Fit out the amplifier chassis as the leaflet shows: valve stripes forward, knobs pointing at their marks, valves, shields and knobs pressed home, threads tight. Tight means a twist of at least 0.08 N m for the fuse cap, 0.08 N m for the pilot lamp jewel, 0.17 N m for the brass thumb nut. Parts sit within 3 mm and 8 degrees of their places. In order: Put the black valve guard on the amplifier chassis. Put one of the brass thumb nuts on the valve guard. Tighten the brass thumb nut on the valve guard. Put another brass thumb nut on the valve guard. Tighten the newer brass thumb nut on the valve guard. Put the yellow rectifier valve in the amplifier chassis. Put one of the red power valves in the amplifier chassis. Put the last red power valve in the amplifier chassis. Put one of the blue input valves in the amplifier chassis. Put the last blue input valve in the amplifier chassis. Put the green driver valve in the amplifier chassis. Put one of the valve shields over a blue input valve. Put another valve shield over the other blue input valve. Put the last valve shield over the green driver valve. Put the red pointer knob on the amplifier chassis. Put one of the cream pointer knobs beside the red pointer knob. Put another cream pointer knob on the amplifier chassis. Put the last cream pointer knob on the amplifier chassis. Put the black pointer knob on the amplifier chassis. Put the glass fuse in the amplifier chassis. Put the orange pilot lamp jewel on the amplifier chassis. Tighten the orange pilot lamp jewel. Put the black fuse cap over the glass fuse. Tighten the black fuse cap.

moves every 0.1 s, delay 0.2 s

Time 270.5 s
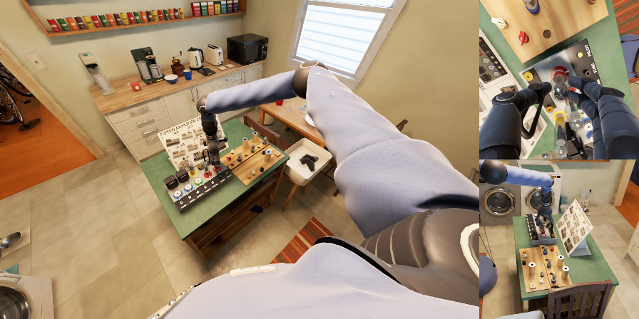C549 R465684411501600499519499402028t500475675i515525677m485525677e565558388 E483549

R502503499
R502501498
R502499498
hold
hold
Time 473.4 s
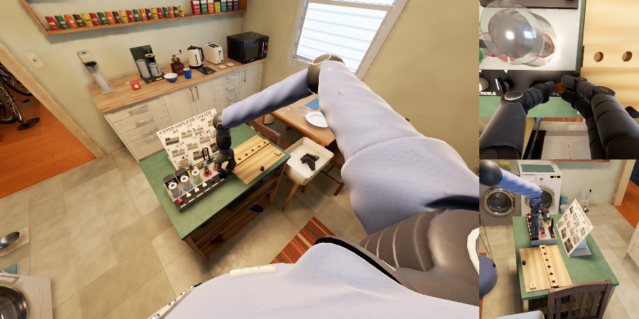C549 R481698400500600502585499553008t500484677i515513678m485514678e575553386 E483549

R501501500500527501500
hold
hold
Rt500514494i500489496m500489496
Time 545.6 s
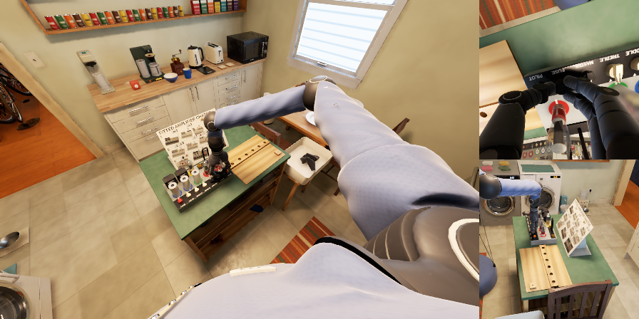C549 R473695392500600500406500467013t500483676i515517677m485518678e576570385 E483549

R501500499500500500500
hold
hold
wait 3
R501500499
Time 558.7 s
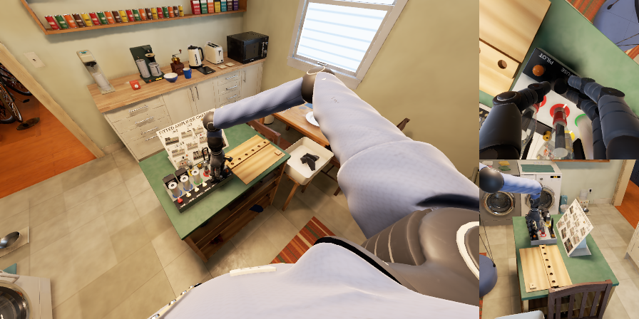C549 R472695393500600500467500406029t500474677i515526678m485525678e573562386 E483549

R502501499
Rt500505500i500496500m500495500
Rt500506500i500495500
Rt500506500i500495500m500495500
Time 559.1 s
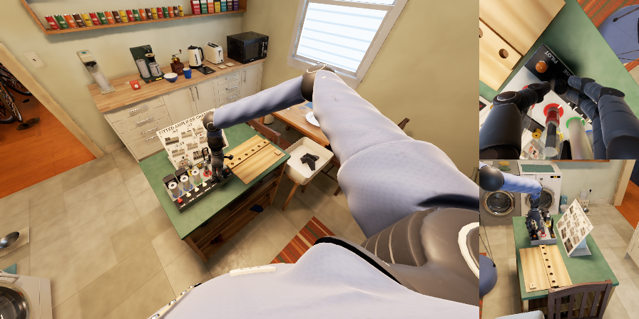C549 R472694393500600500486500401029t500474677i515526678m485525678e572561386 E483549

Rt500506500i500495500m500494500
Rt500503500i500495500m500495500
Rt500500499i500495500m500499500
Rt500503499i500499500m500498499
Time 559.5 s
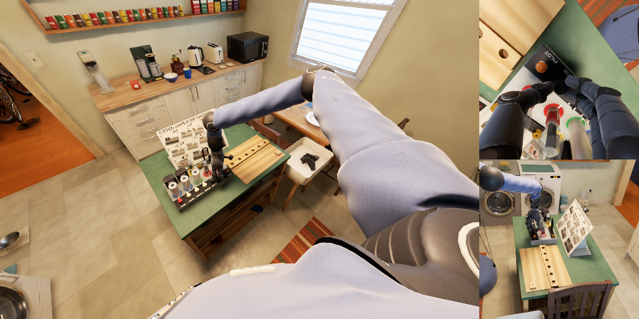C549 R472695393500600500485500401018t500480677i515520678m485520678e572561386 E483549

Rt500509497i500496498m500494498
Rt500514495i500493497m500490496
hold
R501500499500504500500t500511496m500491497
R502500499500521500500e491509500
R502500498500539500500t500511496
R502500498500549500500t500512495i500492497
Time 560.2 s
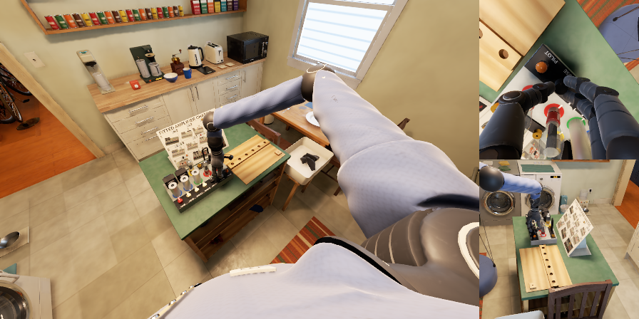C549 R472695393500600500483500401013t500482677i515517678m485518678e572561386 E483549

R502501498500551500500t500513495i500491497m500489496e494519499
R502501498500551500500t500515494i500490496m500488496
R501500498500548500500
R501500498500531500500
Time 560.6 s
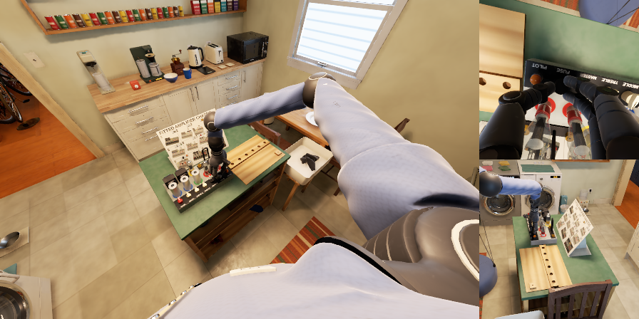C549 R473695393500600500427500431013t500482677i515517678m485518678e575568385 E483549

hold
hold
hold
Rt500508497i500495498m500494498
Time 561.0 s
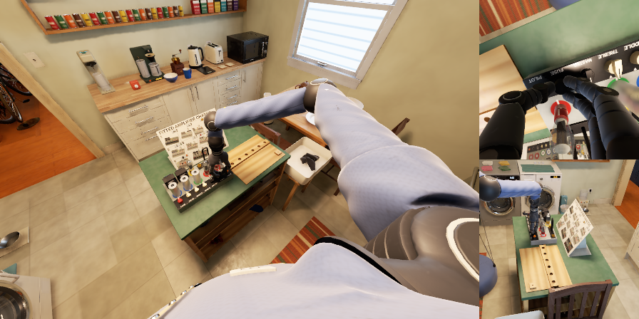C549 R473695392500600500404500471013t500482677i515517678m485517678e577572384 E483549

R501500499500499500500t500501500i500500501m500499500
R501500499500498500500t500499500i500502500m500501500
R501500500500495500500t500498500i500503500m500503500
R501501500500480500500t500497499i500504499m500504499e482493503
R501501500500462500500t500493500i500507500m500507500
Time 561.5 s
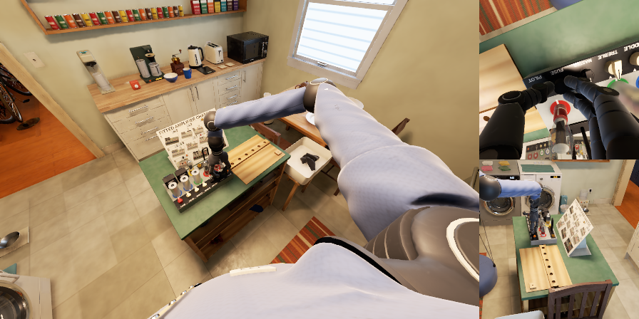C549 R473694392500600500405500469016t500480677i515519678m485519679e577572385 E483549

R501500500500452500500t500494500i500505500m500505500
R500500500500449501500
R501500500500449501500e482486503
R501500500500452501500
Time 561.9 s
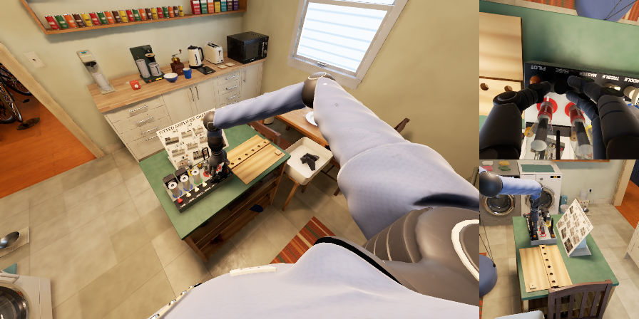C549 R472695393501600500435500424029t500473677i515525678m485525678e575567385 E483549

R501500500500469500500
R501501499
hold
hold
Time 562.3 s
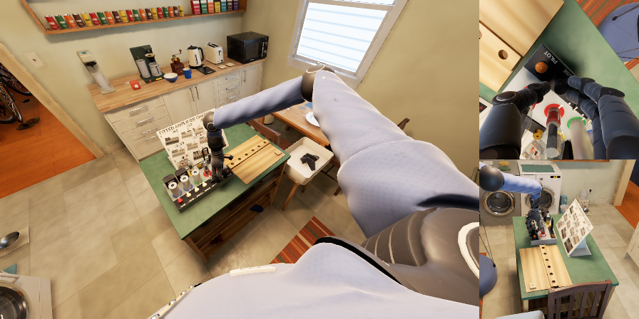C549 R472695393500600500485500401030t500473677i515525678m485525678e572561386 E483549

Rt500506500i500496501m500494500
hold
Rt500506500i500495500m500494500
Rt500506500i500494500m500494500
Rt500506500i500494500m500494500
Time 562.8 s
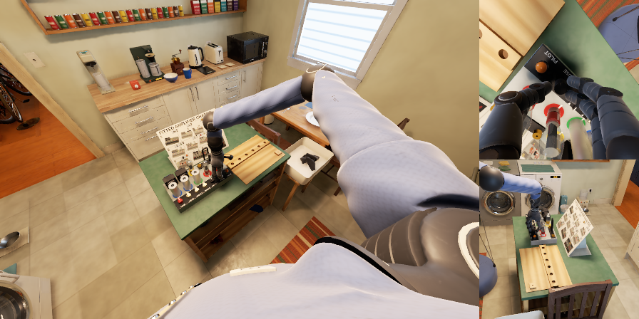C549 R472695393500600500485500401023t500477677i515523679m485521678e572561386 E483549

Rt500501500i500494500m500499500
Rt500504498i500497498m500496498
Rt500510496i500494497m500492497
Rt500515494i500491496m500489496
hold
R502500499500510500500i500490497m500489496
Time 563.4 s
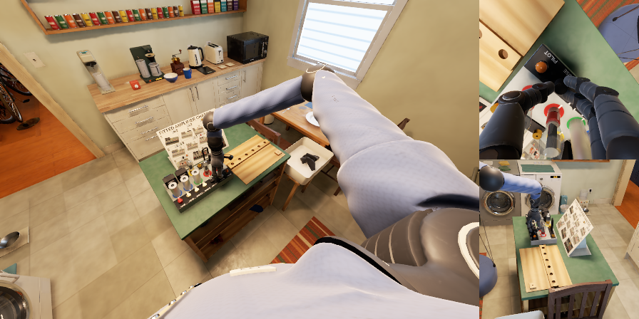C549 R472695393500600500485500401014t500481677i515518678m485517678e572561386 E483549

R502500498500530500500
R502500498501546500500e495517499
R503500498501551500500t500515494i500490496m500488496
R502500498500551500500i500489496m500487495
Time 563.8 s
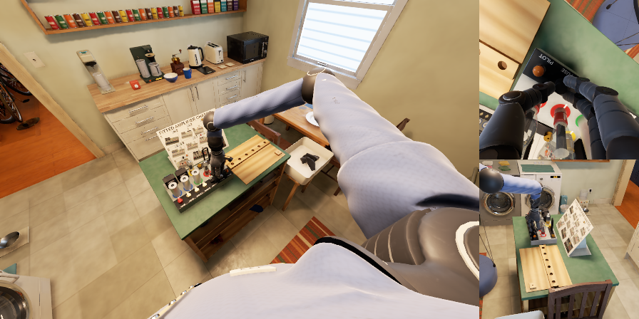C549 R472695393500600500458500409013t500482677i515517678m485517678e573563386 E483549

R502501498500551500500e492517499
R501500498500540500500
R501500499500521500500
hold
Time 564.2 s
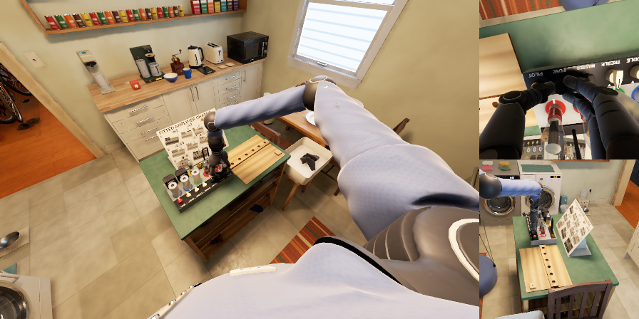C549 R473695392500600500408500461013t500482677i515517678m485517678e576570385 E483549

Rt500513495i500491497m500489496
Rt500512496i500492497m500491497
Rt500506498i500496499m500495499
R501500499500499500500t500501500i500499500m500499500
R501500499500498500500t500499500i500501500m500501500
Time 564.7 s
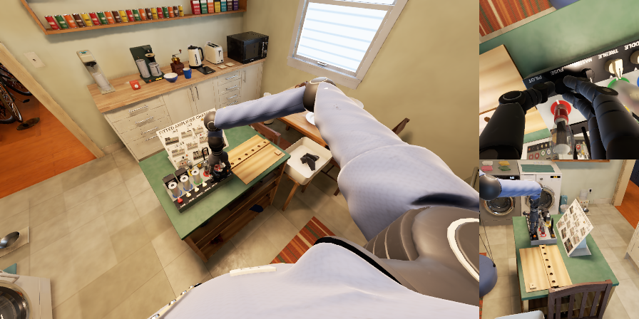C549 R473695392500600500404500471013t500482677i515517678m485517678e576571385 E483549

Rt500498500i500503500m500503500
R501501499500489500500t500497499i500504499m500504499
R501501500500470500500t500493499i500507499m500508499
R501500500500456500500m500506500
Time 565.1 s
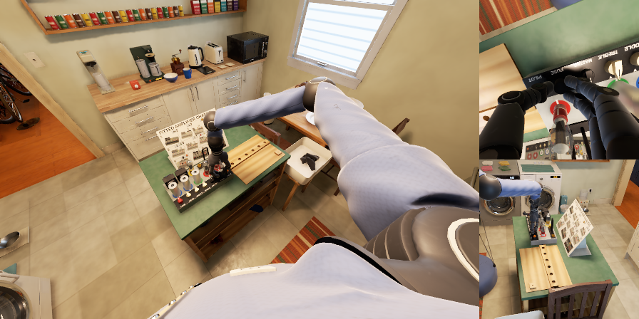C549 R473695392500600500405500468018t500479677i515519679m485519679e576571385 E483549

R501500500500451501500t500496500i500504500e483488503
R500500500500449501500t500499500m500501500
R501500500500448500500
R501500499500460500500e480488503
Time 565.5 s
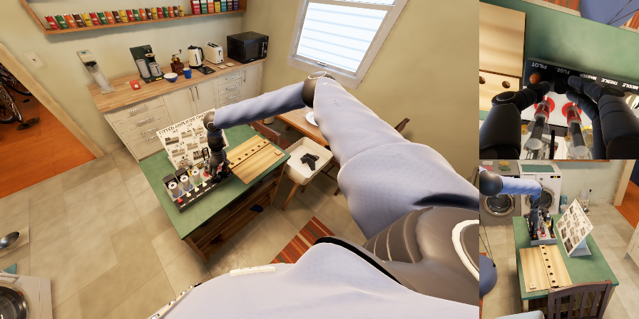C549 R472695393500600500442500418030t500473677i515525678m485526678e575567385 E483549

R501500500500480501500
hold
R503500499500500500500
hold
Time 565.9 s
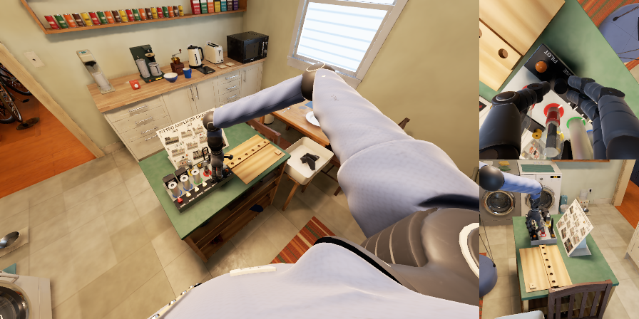C549 R472694393500600500485500401030t500473677i515525678m485526678e572560386 E483549

Rt500505500i500496500m500495500
R501501499
Rt500505500i500496500m500495500
Rt500505500i500496500m500495500
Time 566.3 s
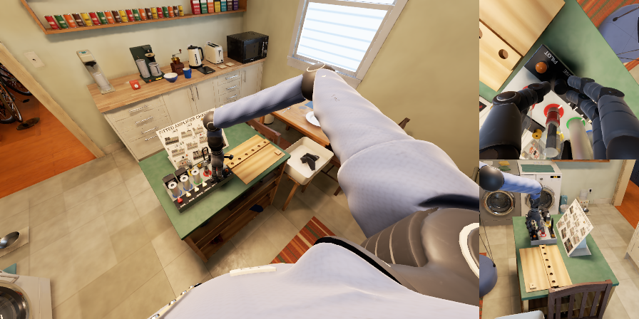C549 R472694393500600500485500401026t500475677i515524678m485523678e572560386 E483549

Rt500505500i500496500m500495500
Rt500505500i500496500m500495500
Rt500499500i500496501m500500499
Rt500502499i500499500m500498499
Rt500508497i500496498m500494498
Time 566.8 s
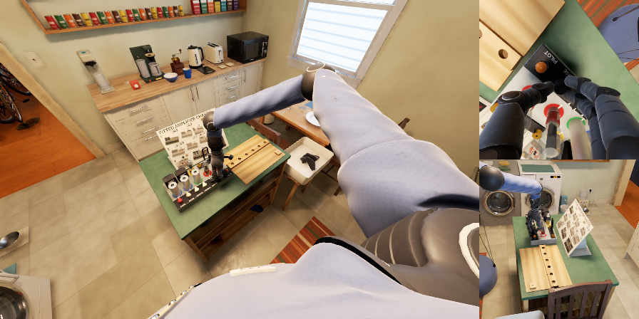C549 R472694393500600500485500401016t500480677i515518678m485519679e572560386 E483549

Rt500513495i500493497m500490497
R502500499500511500500
R502500499500531500500t500511496
R502500499500545500500t500511496i500493497m500491497
R502500498500550500500t500513495i500492497m500490496e493518499
